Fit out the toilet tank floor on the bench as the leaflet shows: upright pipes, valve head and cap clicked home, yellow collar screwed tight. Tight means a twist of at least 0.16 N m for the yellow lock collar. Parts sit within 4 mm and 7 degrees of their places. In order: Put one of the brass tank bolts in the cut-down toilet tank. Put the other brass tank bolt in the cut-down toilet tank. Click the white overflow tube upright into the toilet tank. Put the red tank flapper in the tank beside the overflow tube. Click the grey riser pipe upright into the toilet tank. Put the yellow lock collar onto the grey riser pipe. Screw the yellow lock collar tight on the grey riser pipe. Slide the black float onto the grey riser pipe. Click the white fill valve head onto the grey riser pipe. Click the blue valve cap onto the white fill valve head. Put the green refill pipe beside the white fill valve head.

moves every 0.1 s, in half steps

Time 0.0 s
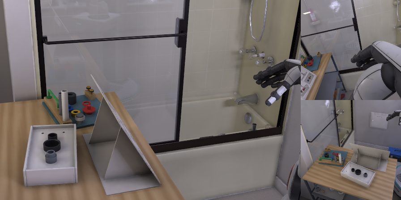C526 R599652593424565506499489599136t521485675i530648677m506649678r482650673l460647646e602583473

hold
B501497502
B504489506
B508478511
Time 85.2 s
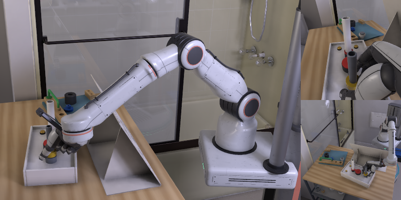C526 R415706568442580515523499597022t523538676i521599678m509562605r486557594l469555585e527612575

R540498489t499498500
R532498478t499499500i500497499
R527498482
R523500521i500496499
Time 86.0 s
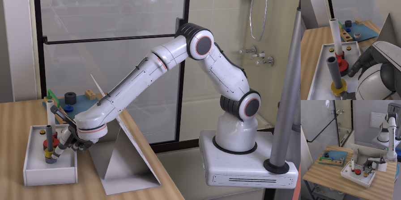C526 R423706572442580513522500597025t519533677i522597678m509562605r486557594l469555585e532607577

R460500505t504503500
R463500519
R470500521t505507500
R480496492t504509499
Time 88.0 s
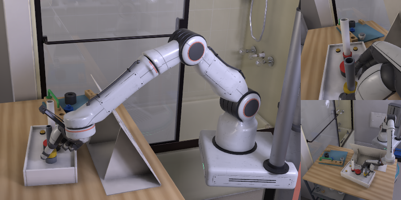C526 R414706573442581514523499597028t522530677i522598678m509562605r486557594l469555585e528611577

R487494460t502509499
R508496465t500504499
R529498491t498499500
R539498499t498497500
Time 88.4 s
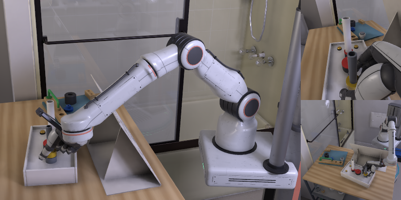C526 R414706568442580515523499597021t523539676i522599678m509562605r486557594l469555585e527612575

R541498491
R534498478i499497500
R528498479i500496500
R523500521i500496500
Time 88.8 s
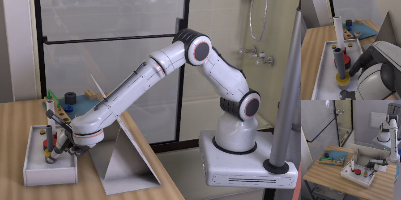C526 R422706564442580514523499597024t522536676i521599678m509562605r486557594l469555585e531609574

R519500563
R499500551i500500499
R479496509i500501500
R464498496
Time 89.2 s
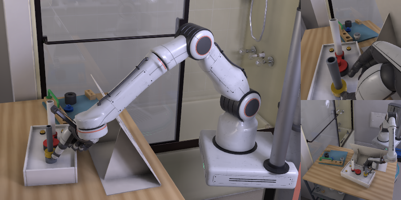C526 R422706571442580513522500597025t518533676i522597678m509562605r486557594l469555585e532606577

R460500505
R463500519t505504500
R472500523t505507500
R498498500t504509500
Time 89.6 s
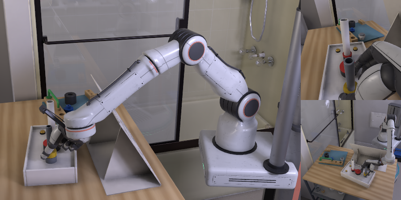C526 R415706573442581514523499597029t522529677i522598678m509562605r486557594l469555585e528610577

R523496476t502510499
R525496476t500509499
Rt498507499
Rt497506499
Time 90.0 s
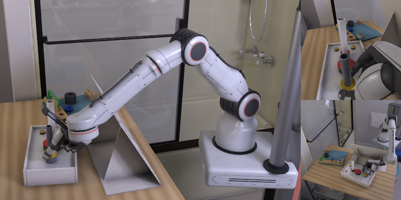C526 R418706569442580514523499597023t525536677i522598678m509562605r486557594l469555585e529610576

Rt497505499
Rt497504499i500497500
Rt497502499i500494500
Rt498501500
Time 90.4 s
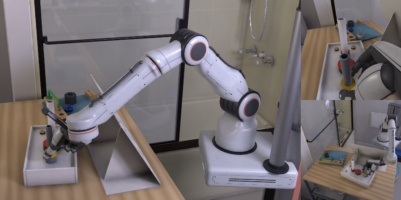C526 R417706569442580514523499597021t523536677i522595678m509562605r486557594l469555585e529610576

Ri500494500
Rt498506499i500495499
Rt499516496i501487496m500500496r500500497l501501497
R502500500t500526493i503479493r500500496l501501496
Rt501527492i504477492m500500495r500500496
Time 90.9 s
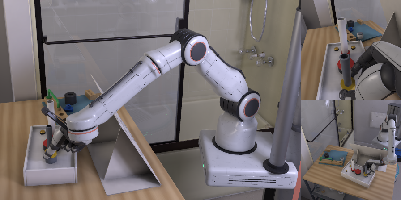C526 R417706569442580514523499597018t523537677i522592678m509562602r486557591l470556582e529610576

Rt501527492i504476492m500500495r500500496l501501496
Rr500500496
Rm500500496r500501496l501501497
Rm500500496r500501496l500501497
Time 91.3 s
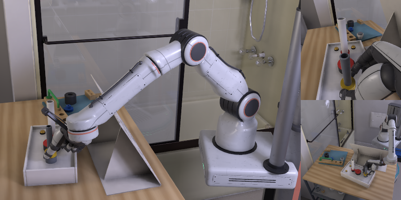C526 R417706569442580514523499597018t523538677i522592678m509562597r486557586l470557578e529610575

R502498502500502500500
R502498500500516500500m500500496r499501496l500501497
R502496498500532500500m500500496r499501496l500501497
R499498496500538500500
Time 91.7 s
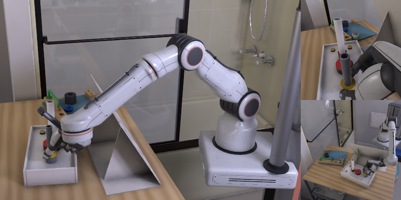C526 R417706569444580521535499594018t523538677i522592678m509562592r486559582l470559574e526615573

R499498496500538502500m500501497r500502498l500501498
R499498496500538502500
R499498496500536500500
R500498498500524500500
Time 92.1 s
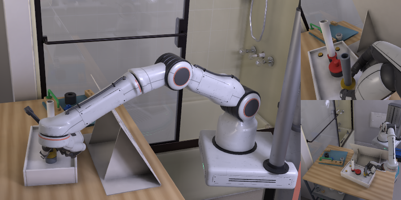C526 R417706569453580536560499580018t522539676i522592678m509563589r486560580l469560572e516630568

hold
hold
hold
R502498502500498500500t501513497i501487497
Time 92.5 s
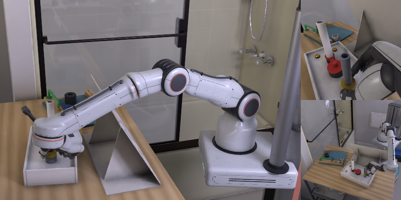C526 R417706569454580538563499578018t522539676i522593678m509563589r486560580l469560572e515633568

R503498503500494500500t499500500i500499500
R505498505500484500500t500499500i500501500
R505498505500476500500t500499500i501501500
R505498505498472500500t500499500i501502500
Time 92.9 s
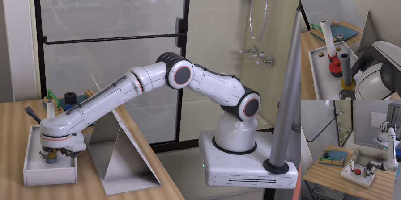C526 R417706569450580533554499584022t523536677i522595678m509563589r486560580l469560572e519626569

R505498505498472500500t499499500i500502500
R506496507500472500500t499499500
R506496507500472500500
R503496505500474500500
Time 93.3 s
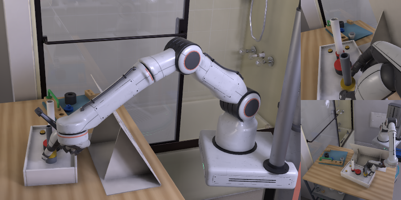C526 R417706569444580521535499594024t522535677i522596678m509563589r486560580l469560572e526615573

R503496505500474500500
R503496505500484500500i500501500m500499503r500499502l500499502
Rm500499508r500496504l500500504
Rm500499508r500498508l501497506
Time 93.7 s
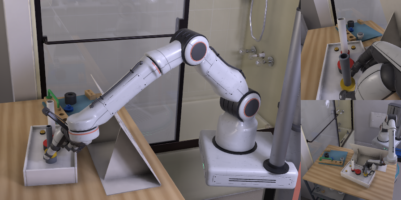C526 R418706569442580514523499597024t522535677i522597678m509562591r486559581l469559573e529610575

Rm500500507l501498505
R498498500m500500503r500501504l501498504
R480498492m500500502
R468498487m500500503r500500502l500499502
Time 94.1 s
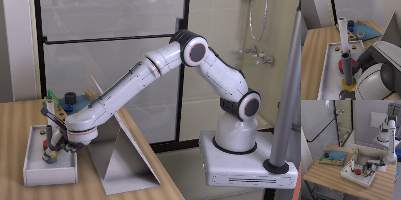C526 R416706568442580514523499597024t522535677i522598679m509562599r486558588l469557580e528612575

R490498494r500500503l500500502
R521496501i499498499m500500503l500500502
R539496499r500500502l501500501
R539498489i499497499
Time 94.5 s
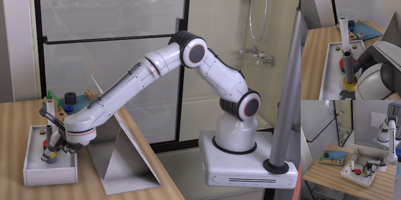C526 R417706568442580515523499597025t522535677i521600678m509562602r486558591l469556582e529611575

R534498478i500496499
R528498479i500495499
R525498521
R521498563i500495500
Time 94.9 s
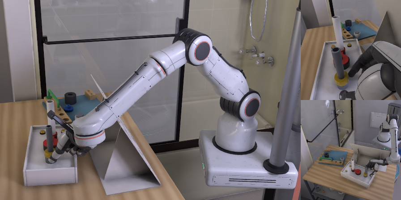C526 R423706566442580515523499597023t522535677i521597677m509561602r486558592l470556582e532608574

R499500549i500500501m499500501l500499501
R479498507m499500502r500500501
R466500495t502504500i500501500
R461502507l500500501
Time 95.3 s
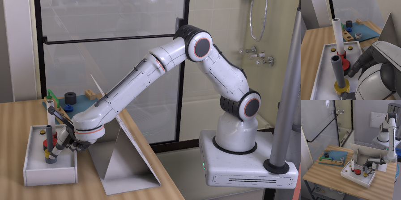C526 R420706571442580514523499597026t519532677i522597678m509561604r486557592l470555583e531608577

R463500519
R470500521t504507499
R478496493t503509499
R487496460t503510498
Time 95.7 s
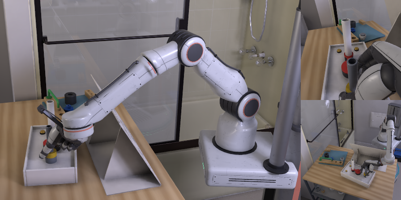C526 R414706573442580514523499597027t521532677i522597678m509561604r486558593l469555584e527612576

R508496465t501504499
R529498491t499498500m500500501r500500501
R539498499
R541498491
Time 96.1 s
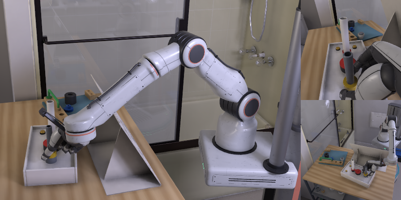C526 R417706568442580515523499597022t522537676i522600679m509561605r486558593l469555584e529611575

R534496478
R523498476t499499500i500496499
R497500507
R474500537i500495499
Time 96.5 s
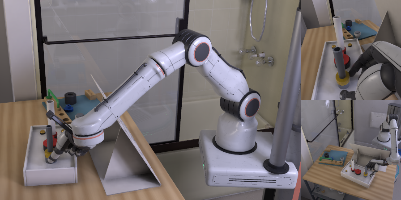C526 R421706565442580515524499597023t521536676i521598678m509561605r486558594l469555584e531610574

R474498537
hold
Ri499500500
R502496502i500501500
